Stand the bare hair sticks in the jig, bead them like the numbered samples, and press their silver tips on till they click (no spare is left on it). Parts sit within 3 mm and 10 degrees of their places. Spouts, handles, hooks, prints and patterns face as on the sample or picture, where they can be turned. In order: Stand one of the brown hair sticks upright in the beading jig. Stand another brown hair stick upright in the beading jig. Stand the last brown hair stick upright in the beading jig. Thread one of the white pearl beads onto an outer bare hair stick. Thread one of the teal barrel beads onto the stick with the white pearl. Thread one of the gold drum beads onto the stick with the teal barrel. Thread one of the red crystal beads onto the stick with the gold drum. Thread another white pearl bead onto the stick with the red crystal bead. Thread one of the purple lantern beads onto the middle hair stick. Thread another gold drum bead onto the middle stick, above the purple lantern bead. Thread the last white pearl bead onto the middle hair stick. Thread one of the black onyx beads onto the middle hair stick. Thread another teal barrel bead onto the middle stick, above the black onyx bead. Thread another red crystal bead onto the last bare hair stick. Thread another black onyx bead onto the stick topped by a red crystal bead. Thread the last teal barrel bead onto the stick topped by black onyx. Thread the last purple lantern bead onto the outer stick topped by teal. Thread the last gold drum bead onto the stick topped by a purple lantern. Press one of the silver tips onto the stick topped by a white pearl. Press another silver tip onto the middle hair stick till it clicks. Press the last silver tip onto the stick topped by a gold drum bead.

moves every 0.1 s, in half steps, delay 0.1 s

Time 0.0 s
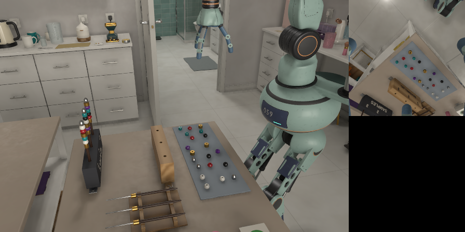C529 R534569501501600500547500412142t500418647i571541647m429541647e614475512

hold
B500501500
B502505500
B504509500
B505514500
B507518500
B509522500
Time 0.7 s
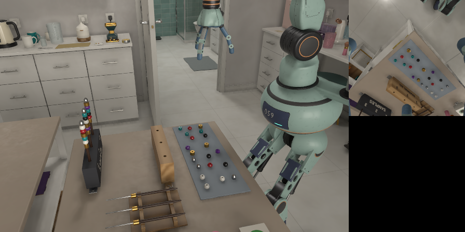C529 R534569497501600500547500412142t500418647i571541647m429541647e615475508

B510526499
B511529499
B512532500
B513533500
B513535500
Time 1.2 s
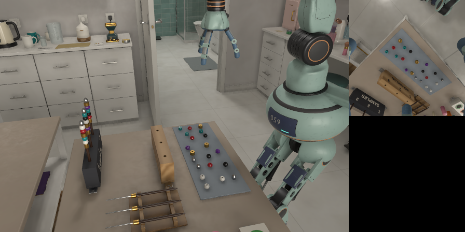C529 R536569481501600500547500412142t500418647i571541647m429541647e616475492

B514536500
B514537499
B514537499
B514537500
B514535500
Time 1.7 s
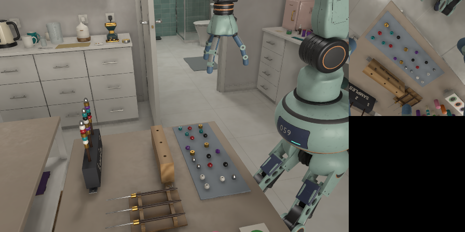C529 R539569460501600500547500412142t500418647i571541647m429541647e619475471

B513533500
B512531499
B511528499
B510525500
B508522500
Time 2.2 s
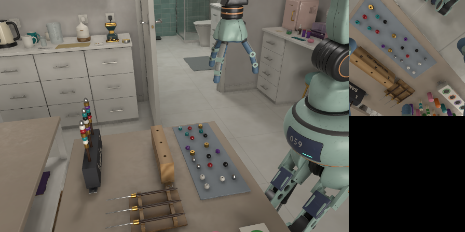C529 R541569441501600500547500412142t500418647i571541647m429541647e621475452

B506518500
B505513500
B504509500
hold
hold
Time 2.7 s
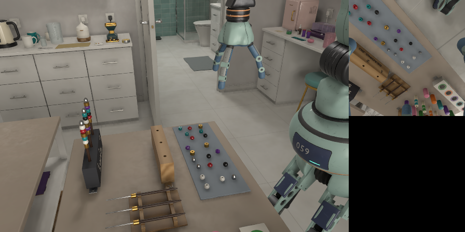C529 R543569431501600500547500412142t500418647i571541647m429541647e623475442

hold
hold
hold
R498502499t500501500i499500500m501500500
R492506494501508498500t500512500i490494500m510494500
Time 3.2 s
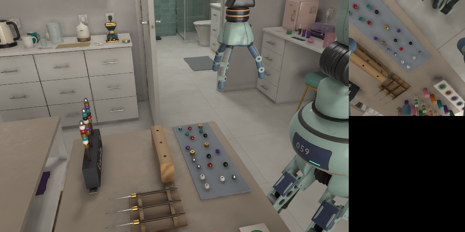C529 R543569431501600500547500412142t500418647i571541647m429541647e623475442

R483514486500518497500
R467524477501532496500t500510499i491495499m509495499
R457532471502548494500t500507499i491495499m509495499
R452538467504564495500t500506500i490495500m510495500
R452540464504572495500t500505500i490494500m510494500
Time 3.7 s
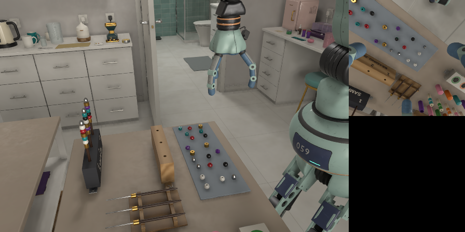C529 R536574427504600501524500403118t500432646i558533647m442533647e612477440

R453538465504578498500t500506500i489494500m511494500
R455536467506580499500t500507500i490494500m510494500
R458532469506580499500t500508500i490494500m510494500
R460532470504582501500t500509500i490494500m510494500
R461530472506582502500t500509500i490494500m510494500
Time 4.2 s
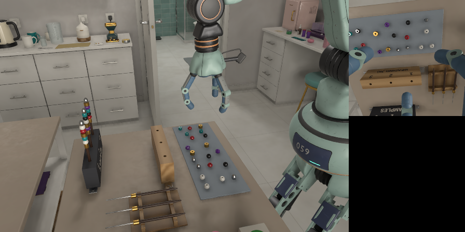C529 R523584418509600502452506413088t500443647i542525647m458525647e594484435

R461530472506582502500t500509500i490494500m510494500
R463530473506582502500t500511500i490494500m510494500
R463530473506582502500t500512500i490494500m511494500
R463530473505582504500t500512500i489494500m511494500
R464530471505582504500t500512500i489494500m510494500
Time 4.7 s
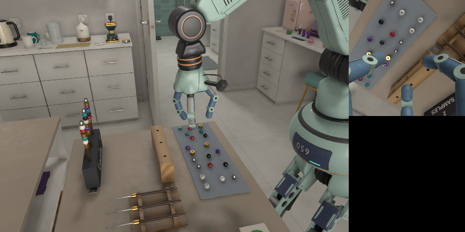C529 R513593410509600502404509472054t500459647i528516647m473516647e582492430

R464530471505582504500t500512500i495497500m505497500
R461532472506582505500t500512500i496497500m504497500
R460534470503582505500t500504500i498499499m502499499
R458534469503582505500t500507497i487492494m513492494
R455536467503582505500t500505500i499499500m501500500
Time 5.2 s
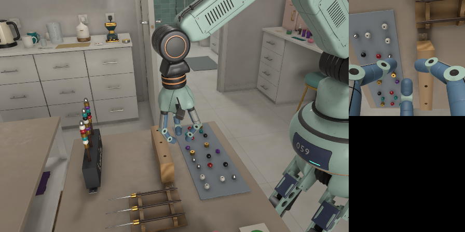C529 R502602402507600502413505548028t500476647i518510647m482510647e572501426

R452540464502580507500t500508497i492495496m508495496
R450544463499574507500t500515494i485491491m515491491
R449548462499566507500t500499501i504503502m496503502
R452550464498548506500
R458550469498530506500i510507505m490507505
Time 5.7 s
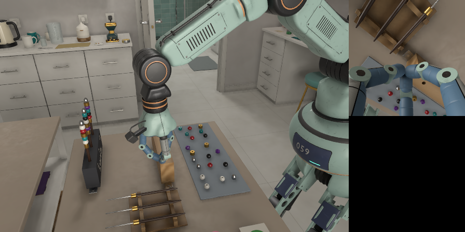C529 R489613392503600501466500594002t500488642i507503641m493503641e562516420

R472540480
R486530492
R495514496500500500500
R498504499
hold
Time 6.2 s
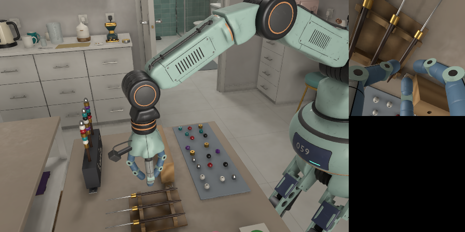C529 R482623387501600500479500598023t500480646i516510646m484510646e556526417

hold
R502514501499502502500
R500532503
R499546502500502500500
R500552500
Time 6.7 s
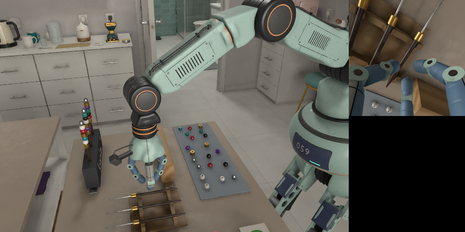C529 R482627388500600500480500598023t500480646i517510646m483510646e556527417

R500540500
R500524500
hold
R500502500
hold
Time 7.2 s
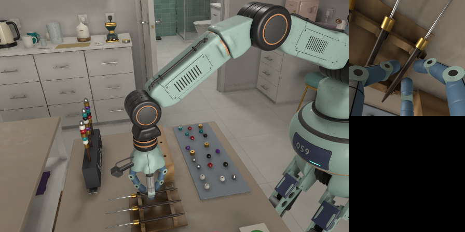C529 R482635388500600500481500598023t500480646i517510646m483510646e554532416

hold
Rt500504500i496498500m504498500
hold
Rt500504500i496498500m504498500
Rt500504500i496498500m504497500
Rt500504500i496498500m504497500
Rt500499500i496497500m504497500
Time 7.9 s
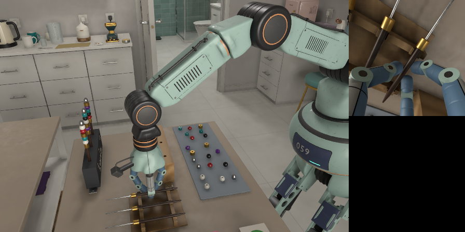C529 R482635388500600500481500598013t500485647i512507647m488507647e554532416

Rt500499500i496497500m505497500
Ri495497500m505497500
Ri495497499m500500499
Rt500502499i498498499m502498499
Rt500506497i496496496m506495496
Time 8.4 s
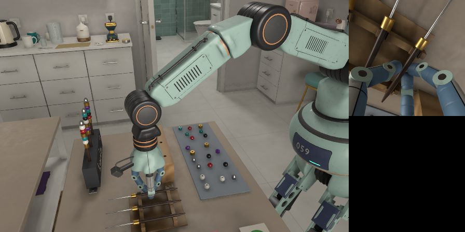C529 R482635388500600500481500598008t500484647i507505647m492506647e554532416

Rt500509496i492494494m511493494
Rt500510495i490493493m511492493
Rm510493494
R500496500m509493494
R500488503t500509496i491493494
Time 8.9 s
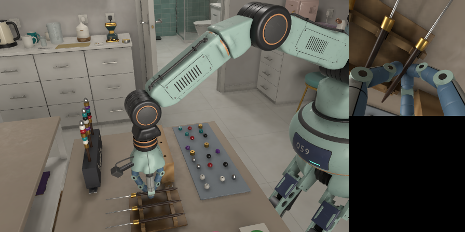C529 R482635388500600500481500598004t500485646i506504646m494504646e554532416

R498474512i490494494m510493493
R493462525502502501500
R490452538499502507500
R491446549495500519500
R495440557493498535500
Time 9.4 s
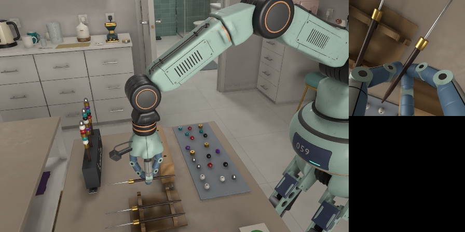C529 R480626394496600499482500598004t500485646i506504646m494504646e556526419

R498438560491500547500
R503438561490500551500
R508440560491500557500
R510454552493502551500
R508472532495500535500
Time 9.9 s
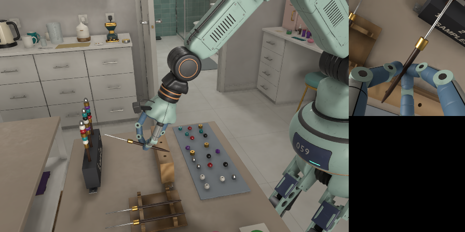C529 R480609410451587491481500598004t500485646i506504646m494504646e573499430

R505486517495500522500
R503490518498502519500
R504490524501502518500
R504488521501502518500
R505488522499502520500
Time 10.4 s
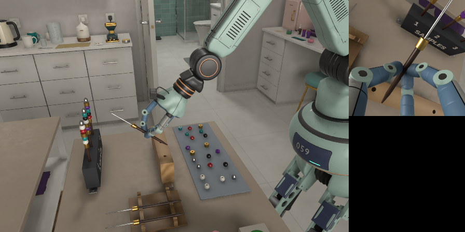C529 R481604416434574489482498598004t500485646i506504646m494504646e579493433

R511488534497504533500
R515486548494506546500
R520488555493506553500
R519492556493508553500
R518500558494510552500
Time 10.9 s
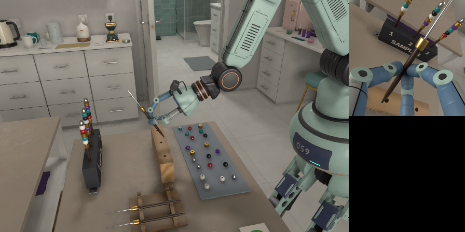C529 R484600428411544490488497599004t500485646i506504646m494504646e579493436

R517506562494510552500
R515512568493510548500
R511516570492512542500
R502516555496510527500
R497514536498508512500
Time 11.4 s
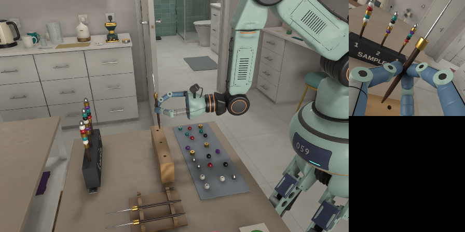C529 R488600445400503498498500600004t500485646i506504646m494504646e561510440

R496508517
hold
hold
hold
R497508500500500503500
R496516502
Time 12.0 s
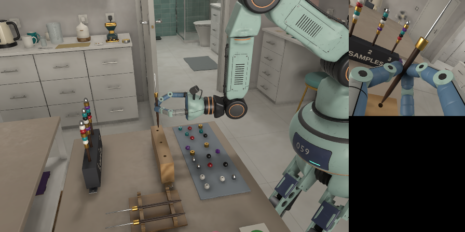C529 R487602449400500501501500600004t500485646i506504646m494504646e557515442

R496530502
R499540502
R499548502499500502500
R500548500
R500538500
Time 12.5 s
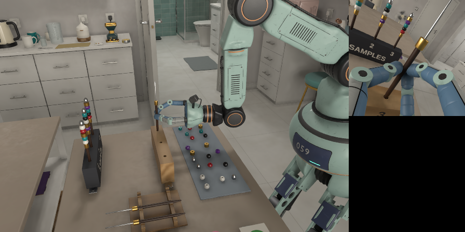C529 R486610449400499501501500600004t500485646i506504646m494504646e551524443

R500522500
R500510500
hold
hold
Rt500507497i493495495m507495495
R500498500t500502499i497498499m503498499
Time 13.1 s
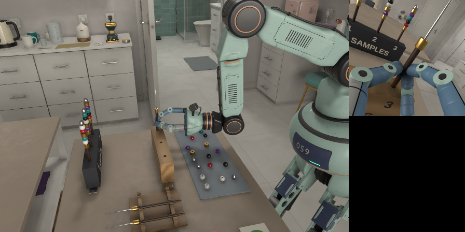C529 R486616449400498501501500600004t500485646i506504646m494504646e548530443

R500494500t500499500i501501500m499500500
R502494501t500497500i503502500m497501500
R502494501t500495500i504502500m496502500
R504494501t500493500i508504500m490505500
R517494501502500497500t500497500i508504500
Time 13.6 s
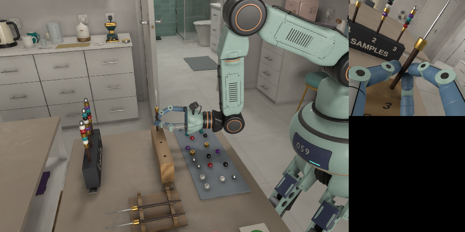C529 R487615449400499501501500600010t500481647i509506646m492506646e549529443

R528492497502500494500t500501500
R530488488503498487500t500503500
R526484474505496478500
R512486453506492467500
R498494435507488459500
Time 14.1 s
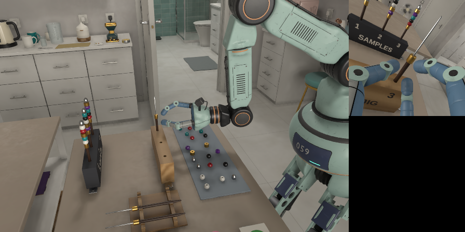C529 R493612446400509499499498600024t500480647i516510646m483510646e554520441

R492498427506486451500
R489498427507488447500
R488496432507488447500
R488498434505490445500
R490498436504492444500
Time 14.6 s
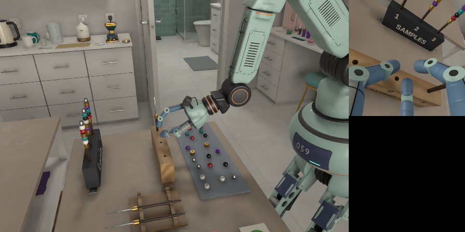C529 R491612427414551490486495599024t500480647i517510646m483510646e573498434

R489498437504494444500
R492500440504494450500
R491500444505496455500
R490502446506498457500
R490502433509500451500
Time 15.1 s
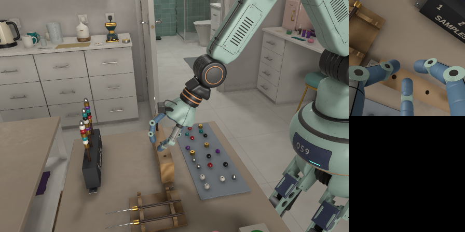C529 R489613411448585489479500598024t500480647i517510646m483510646e578495431

R487502423508500448500
R485504422510500452500
R487504423511500457500
R488504429509500466500
R490510433507500475500
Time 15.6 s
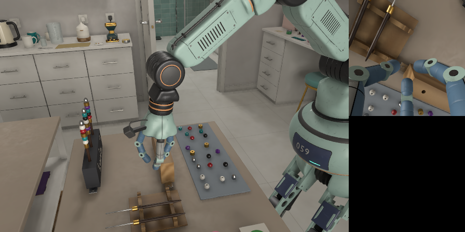C529 R486614391489599498479500598024t500480647i517510646m483510646e565511420

R491526437
R494538449500500497500
R497536472
R497528490
R498514499
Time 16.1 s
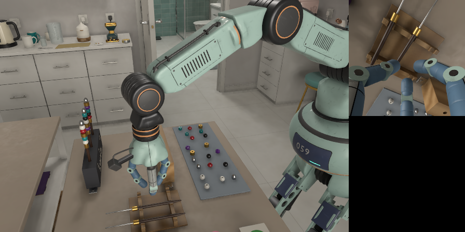C529 R484621377501600501479499598024t500480647i517510646m483510646e558528411

hold
hold
R500516500499502502500
R500532500
R498544499500502500500
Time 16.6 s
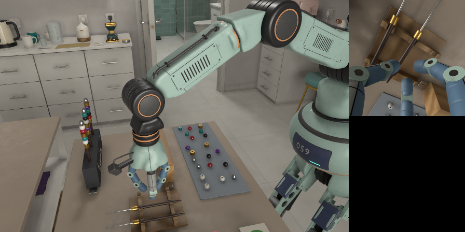C529 R484624376500600501480500598024t500480647i517510646m483510646e557530411

R498550499500502500500
R500540500
R500524500
R500510500
hold
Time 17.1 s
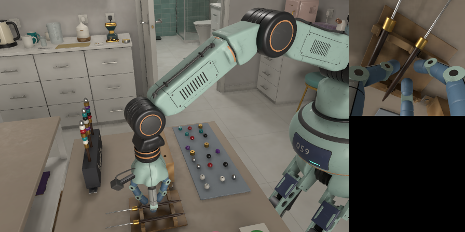C529 R484635376500600501481500598024t500480647i517510646m483510646e555535410

hold
hold
Rt500505500i497498500m504497500
hold
Rt500505500i497498500
Rt500505500i497498500m504498500
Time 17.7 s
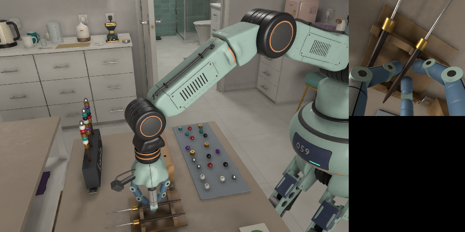C529 R484635376500600500481500598017t500485647i514509646m486508647e555535410

Rt500505500i497498500m504498500
Rt500500499i496498500m504497500
Ri501500500m505497500
Rm505496499
Rt500506498i497498498m503498498
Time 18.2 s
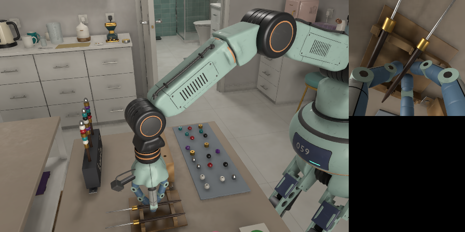C529 R484635376500600500481500598012t500485647i512507647m490506647e555535410

Rt500510497i492495497m505496496
Rt500512495i488493494m508493493
Ri492494495
R500496500i496494496m506492495
R499486502i497494497m505492496
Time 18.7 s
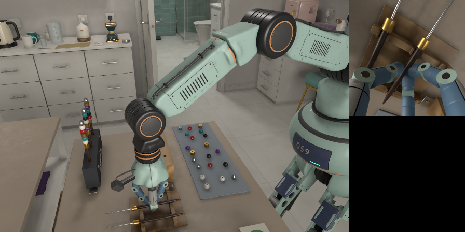C529 R484635376500600500481500598005t500487647i507506644m494506645e555535410

R497474510i494494496m507494495
R494460523
R493450535497500508500
R492448542491500521500
R495444547488500534500
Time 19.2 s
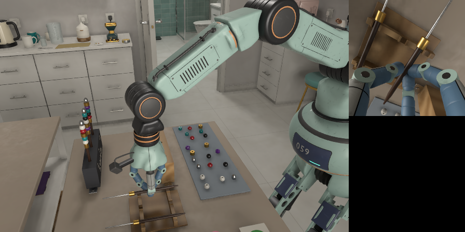C529 R482625382496600498481501598005t500487647i507506644m494506645e557528413

R500442551486500543500
R504440552484498549500
R509440553485498554500
R513448554485500557500
R516456554487500558500m506493496
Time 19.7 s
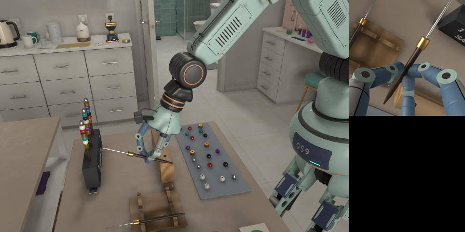C529 R482609396453587485479505598005t500487647i507506644m494506645e573500425

R516464554490500558500
R517474552491502557500
R518484555492504555500
R519490553493506553500
R519496553493506553500
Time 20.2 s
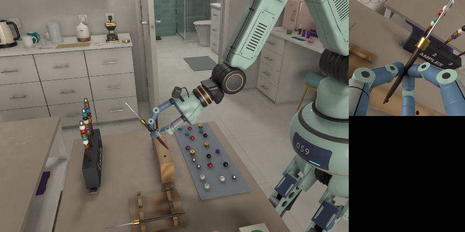C529 R486600410415549479478503597005t500487647i507506644m494506645e581492431

R518504555492508552500
R515510558491510549500
R513516561494510546500
R506520556495510535500
R499518543498508519500
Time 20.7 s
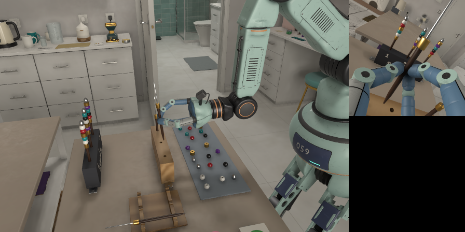C529 R491600426401506485485500599005t500487647i507506644m494506645e564507432

R496512525499506507500
R497506510
R498504503
hold
hold
hold
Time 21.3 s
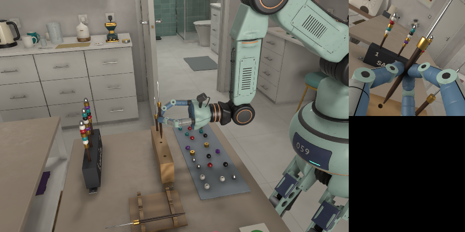C529 R490602431401501488488500599005t500487647i507506644m494506645e558514434

R498506499499500502500m506492495
R500516497
R500530497500500503500
R498540499500500503500
R498546499
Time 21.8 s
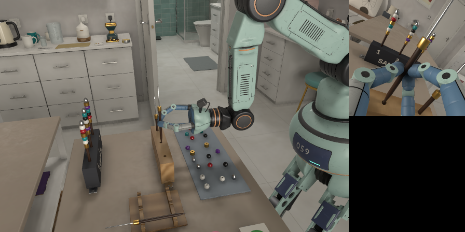C529 R490606430401499488488500599005t500487647i507506644m494506645e556519434

R500546500
R500536500
R500524500
hold
hold
